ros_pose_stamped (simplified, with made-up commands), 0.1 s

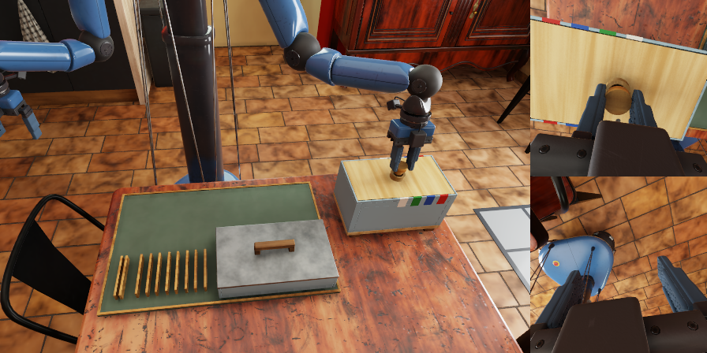R 364 -376 202, 0 0 -100, 0 -100 0, 94. L 384 667 201, 17 3 -98, 20 -98 0, 32. Base. Camera 1110 353 843, -71 -4 -70, -8 100 2
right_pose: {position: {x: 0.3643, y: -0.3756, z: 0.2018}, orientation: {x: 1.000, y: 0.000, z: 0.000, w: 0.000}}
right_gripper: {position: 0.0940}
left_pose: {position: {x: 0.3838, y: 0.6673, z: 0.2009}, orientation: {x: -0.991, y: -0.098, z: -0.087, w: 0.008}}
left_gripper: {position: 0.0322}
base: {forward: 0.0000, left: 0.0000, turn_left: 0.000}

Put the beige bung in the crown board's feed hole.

right_pose: {position: {x: 0.3644, y: -0.3758, z: 0.2017}, orientation: {x: 1.000, y: 0.000, z: 0.000, w: 0.000}}
left_pose: {position: {x: 0.3839, y: 0.6673, z: 0.1906}, orientation: {x: -0.991, y: -0.098, z: -0.087, w: 0.008}}
left_gripper: {position: 0.0000}
base: {forward: 0.0000, left: 0.0002, turn_left: 0.000}
